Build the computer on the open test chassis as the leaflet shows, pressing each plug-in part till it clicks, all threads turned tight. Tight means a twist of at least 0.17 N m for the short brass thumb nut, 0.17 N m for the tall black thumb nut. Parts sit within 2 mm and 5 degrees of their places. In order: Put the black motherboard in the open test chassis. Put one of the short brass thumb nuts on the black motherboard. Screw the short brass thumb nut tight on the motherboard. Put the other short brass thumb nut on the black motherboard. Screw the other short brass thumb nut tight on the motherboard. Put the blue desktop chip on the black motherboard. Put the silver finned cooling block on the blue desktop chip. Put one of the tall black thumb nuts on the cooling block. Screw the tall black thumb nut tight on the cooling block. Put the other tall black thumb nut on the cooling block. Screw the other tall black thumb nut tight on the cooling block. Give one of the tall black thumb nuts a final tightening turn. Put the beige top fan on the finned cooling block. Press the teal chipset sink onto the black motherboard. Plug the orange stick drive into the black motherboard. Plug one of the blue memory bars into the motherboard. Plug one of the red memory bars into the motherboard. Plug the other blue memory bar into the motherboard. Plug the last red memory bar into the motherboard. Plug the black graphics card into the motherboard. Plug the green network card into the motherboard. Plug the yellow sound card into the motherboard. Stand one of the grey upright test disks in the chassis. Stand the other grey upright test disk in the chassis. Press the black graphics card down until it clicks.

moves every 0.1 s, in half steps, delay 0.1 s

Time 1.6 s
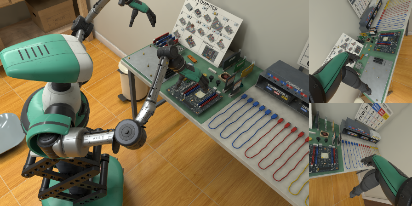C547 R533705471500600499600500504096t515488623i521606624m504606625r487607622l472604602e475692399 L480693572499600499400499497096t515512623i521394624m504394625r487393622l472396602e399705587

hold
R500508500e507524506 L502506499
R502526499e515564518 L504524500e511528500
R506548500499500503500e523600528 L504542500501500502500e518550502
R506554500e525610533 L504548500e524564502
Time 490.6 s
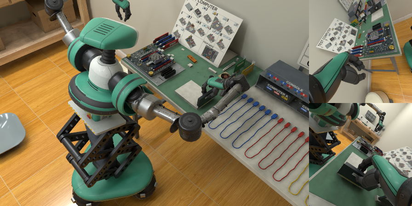C547 R562754506477597512434476571011t515534624i523561625m507560625r490543556l478541551e531723430 L448728646501600499406501534013t515467625i524439626m507439626r490459566l479461559e362683605

hold
R498500501
hold
R498502501
R498502501
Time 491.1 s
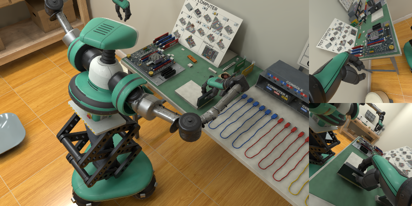C547 R562754506477597512434476571011t515534624i523561625m507560625r490543556l478541551e531723430 L448728646501600499406501534013t515467625i524439626m507439626r490459566l479461559e362683605

R498502501
R500502500
R500504500
R500504500
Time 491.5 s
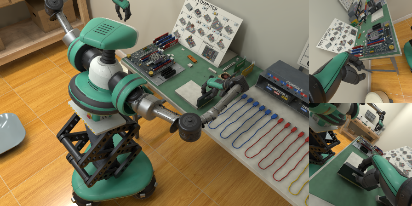C547 R562756507477597512434476571011t515534624i523561625m507560625r490543556l478541551e531723430 L448728646501600499406501534013t515467625i524439626m507439626r490459566l479461559e362683605

R499504498
R499502498
R500502500
R500498500
hold
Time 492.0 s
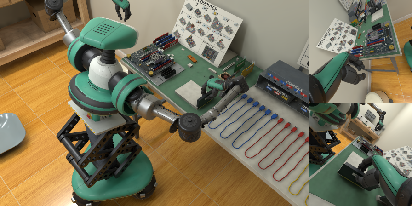C547 R562756506477597512434476571011t515534624i523561625m507560625r490543556l478541551e531723430 L448728646501600499406501534013t515467625i524439626m507439626r490459566l479461559e362683605

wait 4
Rt502519493i500494498m499490496
Rt501517494i500496499m499492497
R500500500t501515495i500497499
Rt501513495m500493497
Rt501512496i499497499
Rt501511496
Rt500511497i500498500m499494498
hold
hold
Rt500505499i500499500m500497499
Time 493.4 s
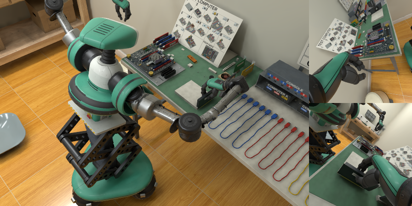C547 R562756507477597512434476571014t515532624i524562625m507561626r490543556l478541551e531723430 L448728646501600499406501534013t515467625i524439626m507439626r490459566l479461559e362683605

Rt500500499i499500500m501500500
Rt500499500i500501500m501501500
Rt500499500i500502500m500501500
Rt500498500i500503500m500502500
Rt500497500i500503500m500503500
Rt500496500m500504500
Rm500504500r500498503l500498502
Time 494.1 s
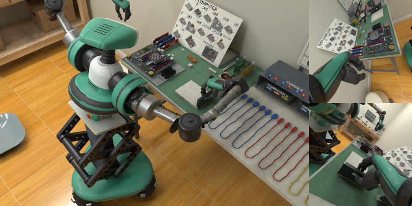C547 R562756506477597512434476571021t515529624i524566625m507564626r490543556l478541551e531723430 L448728646501600499406501534013t515467625i524439626m507439626r490459566l479461559e362683605

Rt500498500m500503499r500498506l500498505
Rr500498506l501498505
Rt500499500r500500503l500500503
Rr500500502l500500502
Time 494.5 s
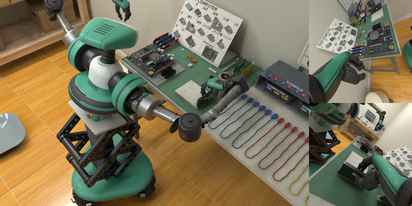C547 R562756506477597512434476571025t515527624i524566625m507567625r490540563l478539557e531723430 L448728646501600499406501534013t515467625i524439626m507439626r490459566l479461559e362683605

Ri500501500r500500502l500500502
Rl501499502
Rr500500502l501500502
Rr500500502
Rl500500501
Rt500494500i500506500m500506500l500500501
Rt500490500i500509500m500509500
hold
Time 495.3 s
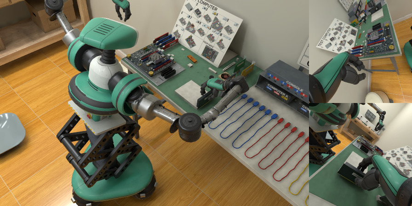C547 R562756506477597512434476571035t515522624i524572625m507572625r490540566l479539560e531723430 L448728646501600499406501534013t515467625i524439626m507439626r490459566l479461559e362683605

hold
hold
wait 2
R498498501
R498494501
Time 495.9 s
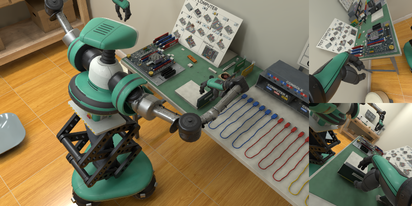C547 R562756507477597512434476571044t515517624i524576625m507576625r490540566l479539560e531723430 L448728646501600499406501534013t515467625i524439626m507439626r490459566l479461559e362683605

R499488498
R501480497
R501472497
R502464499
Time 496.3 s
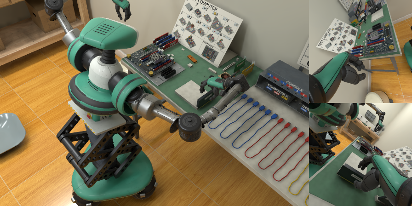C547 R562751506477597512434476571044t515517624i524576625m507576625r490540566l479539560e531722430 L448728646501600499406501534013t515467625i524439626m507439626r490459566l479461559e362683605

R503454503
R502448512
R504446526
R502454540
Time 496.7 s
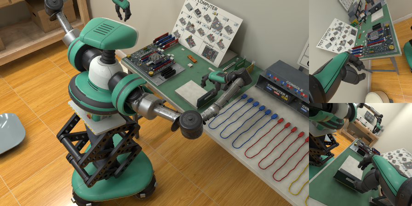C547 R563742509477597512434476571044t515517624i524576625m507576625r490540566l479539560e533720434 L448728646501600499406501534013t515467625i524439626m507439626r490459566l479461559e362683605

R501466553
R498480546
R497490525
hold
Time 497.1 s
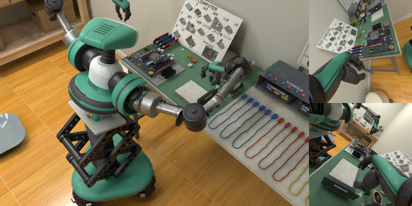C547 R563737517477597511434476571044t515517624i524576625m507576625r490540566l479539560e537717439 L448728646501600499406501534013t515467625i524439626m507439626r490459566l479461559e362683605

hold
hold
R500500500t500499500i499502500
Rt500493501i498509501m499491497
Rt500483501i495519501m498475480
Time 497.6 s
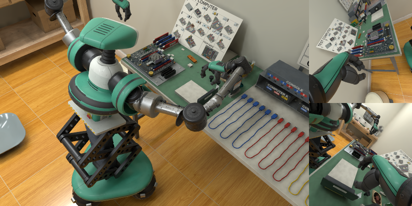C547 R563737517477597512434476571046t515516624i523579626m507574624r490540566l479539560e537717439 L448728646501600499406501534013t515467625i524439626m507439626r490459566l479461559e362683605

Rt500475500i495525499m499469459
Rt500478498i494519498m501480460
Ri496510497m501492474
Rm501499489
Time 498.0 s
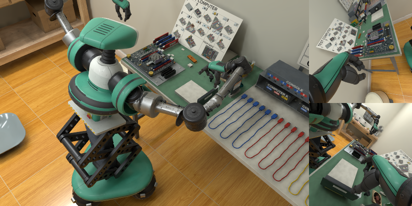C547 R563737517477597512434476571068t515491624i517604625m506544583r490540566l479539560e537717439 L448728646501600499406501534013t515467625i524439626m507439626r490459566l479461559e362683605

Rm500499494
Rm500500496
R500494500t500504501i499495500
R500484500t500510501i499490500
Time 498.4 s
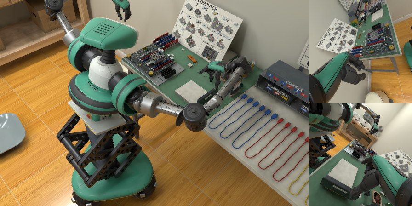C547 R563737517477597512434476571067t515489623i515599626m506544574r490540566l479539560e537717439 L448728646501600499406501534013t515467625i524439626m507439626r490459566l479461559e362683605

R503476507499504498500t501513501i500491500
R507472519497514497500t500512500
R513488540493530494500t500511500i500494499
R521520562489548489500t500512500i500490500e496492501
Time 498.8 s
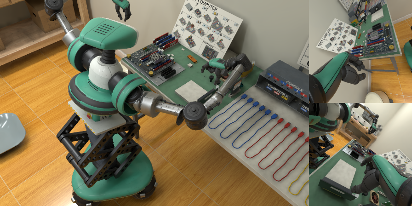C547 R564733521481597512441479578047t515504624i515589626m506544574r490540566l479539560e537716441 L448728646501600499406501534013t515467625i524439626m507439626r490459566l479461559e362683605

R528544579486560486500t500512500i500489500e498492501
R531554589484568487500t500511500i500489500
R532556591484568487500t500510500i500490500
R531552587485566489500t500507500i500494500
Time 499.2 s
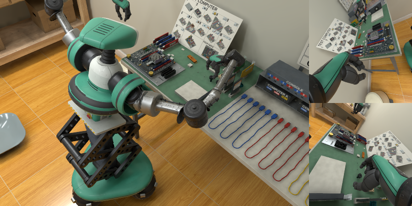C547 R570742536492599506475492596028t515517624i515577626m506543574r490540566l479539560e539714444 L448728646501600499406501534013t515467625i524439626m507439626r490459566l479461559e362683605

R524552570488552490500t500502500i500496500
R515556546491534493500t500499500
R508552522496518495500t500503499i500493499m500500499r500500499l500500499e502500510
R503540507499508498500t500502500i500499500m500500501r500500501l501500500
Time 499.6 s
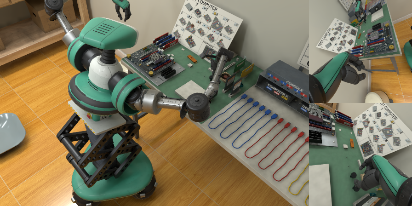C547 R575753548499600499506502600022t515520625i515572626m506543574r490540566l479539560e541713449 L448728646501600499406501534013t515467625i524439626m507439626r490459566l479461559e362683605

R500522500m500500501l501500500
R499512498m500500501r500500501l500500501
hold
hold
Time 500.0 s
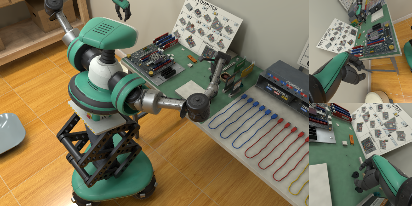C547 R575757548499600499508501600020t515523625i515571626m506543575r490540566l479539560e541713449 L448728646501600499406501534013t515467625i524439626m507439626r490459566l479461559e362683605

hold
hold
R498504501
R499512503
R499520503
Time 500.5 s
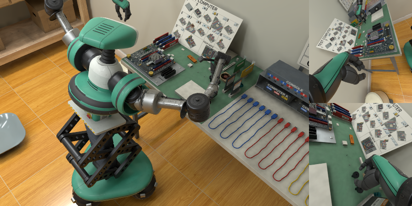C547 R575758549499600499508501600020t515522625i515571626m506543575r490540566l479539560e541714449 L448728646501600499406501534013t515467625i524439626m507439626r490459566l479461559e362683605

R499522503
R498520501
R500516500
hold
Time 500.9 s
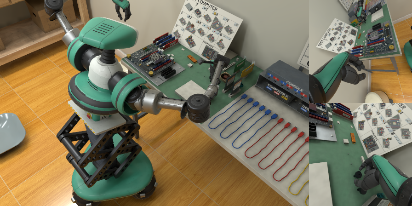C547 R575763549499600499508501600020t515522625i515571626m506543575r490540566l479539560e541715449 L448728646501600499406501534013t515467625i524439626m507439626r490459566l479461559e362683605

hold
hold
Rt500506500i500494500
hold
Rt500506500i500494500
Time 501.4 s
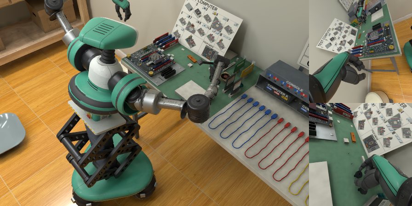C547 R575763549499600499508501600012t515527625i515566626m506543575r490540566l479539560e541715449 L448728646501600499406501534013t515467625i524439626m507439626r490459566l479461559e362683605

Rt500505500i500494500
Rt500502500i500498500
Rt500504499i500494498m500500499r500500499l500500499
Rt500508498i501490497m500500497r500500497l501500497
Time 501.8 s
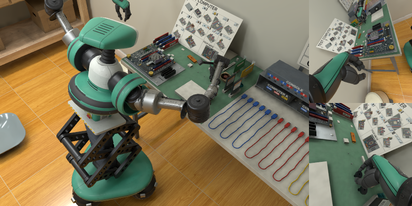C547 R575763549499600499508501600011t515528625i515565626m506543574r490540566l479539560e541715449 L448728646501600499406501534013t515467625i524439626m507439626r490459566l479461559e362683605

Rt501510497i502489497
Rt501512497i502489497m500500497r500500497l501501497
Rm500500497r500500497l501500497
Rm500500497r500500497
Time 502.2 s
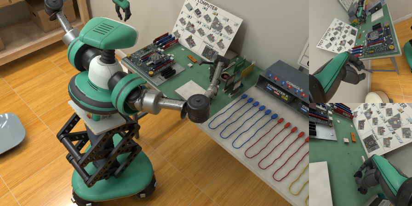C547 R575763549499600499508501600010t515529625i516563626m506544570r490540562l479539556e541715449 L448728646501600499406501534013t515467625i524439626m507439626r490459566l479461559e362683605

Rm500500497r500500497l500500498
hold
R499494498m500500497r500500497l500500498
R497484499
R491470505500496500500m500500497r500501498l500501498
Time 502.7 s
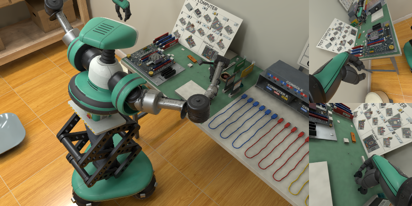C547 R575762549499600499508501600009t515529625i516563626m506544566r491540558l479539553e541715449 L448728646501600499406501534013t515467625i524439626m507439626r490459566l479461559e362683605

R480456516500486500500
R457458533500470500500m500501497r499501499e509480529
R430470552500450500500e513482546
R412482567500436500500r499501499l500501499e516484565
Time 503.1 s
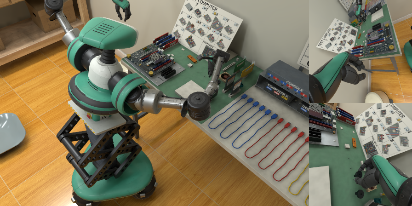C547 R567754555500600499487501599010t515529625i516563626m507544563r490541557l479540552e542711454 L448728645501600499406501534013t515467625i524439626m507439626r490459566l479461559e362683605

R405488572500432500500e516490575
R403486573500432500500e513490585
R403486571500432500500r500502499e509492597
R403486573501430502500e502492606
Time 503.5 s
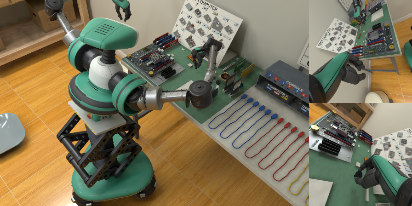C547 R547752570500600498442502582010t515529625i516563626m507545563r490542556l478541551e545709472 L448728646501600499406501534013t515467625i524439626m507439626r490459566l479461559e363684605

R403484573501430502500
R403488573501432502500
R403488573500432500500
R405486572500432500500e458498627
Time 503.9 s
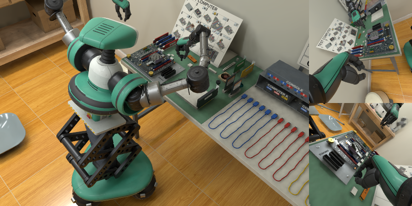C547 R527749585500600499410501544010t515529625i516563626m507545563r490543556l478541551e542709496 L448728646501600499406501534013t515467625i524439626m507439626r490459566l479461559e362683605

R406486569500434500500e443494626
R417494559501442502500e439500611
R436508546501456502500
R461522527500472500500
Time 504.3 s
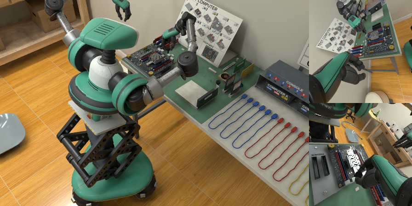C547 R511748598500600499400500504010t515529625i516563626m507545563r490543556l478541551e531709519 L448728646501600499406501534013t515467625i524439626m507439626r490459566l479461559e362683605

R483526513
R496520501
hold
hold
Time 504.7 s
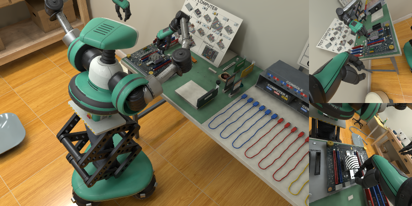C547 R508752599500600499400500499010t515529625i516563626m507545563r490543556l478541551e529712522 L448728646501600499406501534013t515467625i524439626m507439626r490459566l479461559e362683605

hold
hold
hold
R502500499t501513496i501487496
R502502499t501518494i502483494
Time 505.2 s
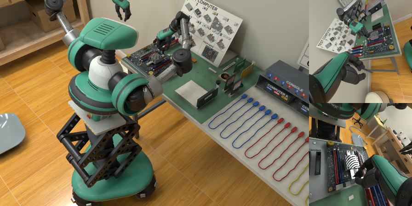C547 R509752599500600499400500499010t515529624i515563626m507545563r490543556l478541551e529711522 L448728646501600499406501534013t515467625i524439626m507439626r490459566l479461559e362683605

R502504499
R500504500502500499500i503482494
R500504500
R500504500
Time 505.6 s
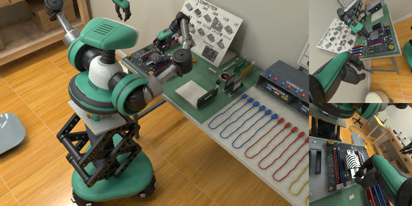C547 R509753599500600500400500499009t515530624i515563626m507545563r490543556l478541551e530712521 L448728646501600499406501534013t515467625i524439626m507439626r490459566l479461559e362683605

R500504500
R500504500
R498504501
R497504499
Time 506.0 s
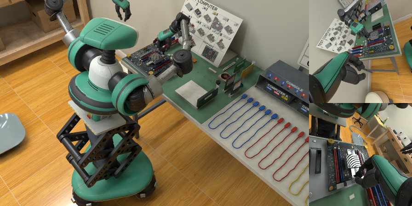C547 R509754600500600500400500499009t515530624i515563625m507545563r490543556l478541551e530712521 L448728646501600499406501534013t515467625i524439626m507439626r490459566l479461559e362683605

hold
hold
R500502500
hold
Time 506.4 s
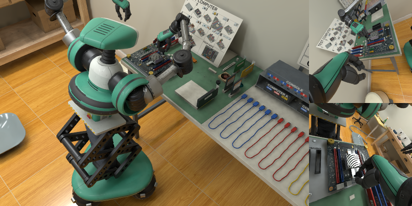C547 R509754599500600500400500499009t515530624i515563626m507545563r490543556l478541551e530713521 L448728646501600499406501534013t515467625i524439626m507439626r490459566l479461559e362683605

R500502500
R500502500
R500504500
hold
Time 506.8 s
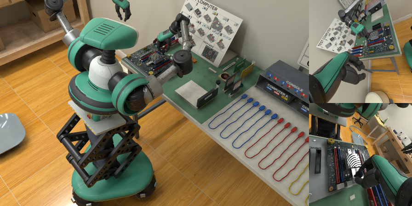C547 R509755599500600500400500499009t515530624i515563626m507545563r490543556l478541551e530713521 L448728646501600499406501534013t515467625i524439626m507439626r490459566l479461559e362683605

R500504500
hold
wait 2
R504502500500546500500
R509502501498590501500e552484416
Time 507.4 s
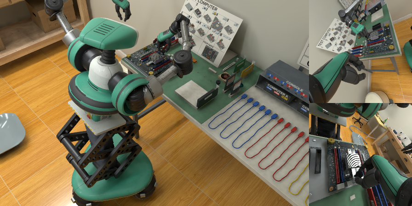C547 R509755599501600499400501509009t515530624i515563625m507545563r490543556l478541551e532713519 L448728646501600499406501534013t515467625i524439626m507439626r490459566l479461559e362683605

R510500498501614502500e553464397
R507500497501616502500e535448401
R504500499503612501500
R502500499502608499500t500515496
